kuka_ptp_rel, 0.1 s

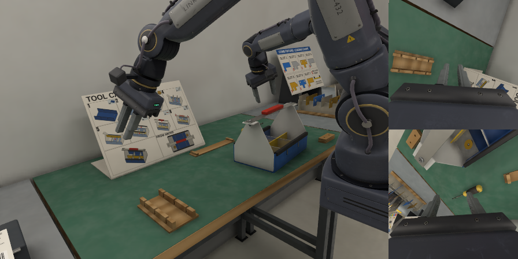R joints -61 75 -80 80 28 68 19, 538 -133 1041, 8 -44 -89, 44 82 -36, 62. L joints 12 16 -22 96 -23 30 -95, 477 523 1069, 39 30 -87, 87 18 45, 19. Torso joints 575. Base. Camera -103 781 1253, 74 -60 -30, -65 -76 -6

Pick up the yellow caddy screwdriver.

R: PTP_REL {A1 0.98, A2 0.37, A3 1.62, A4 -1.32, A5 -2.20, A6 -0.78, A7 -4.75}
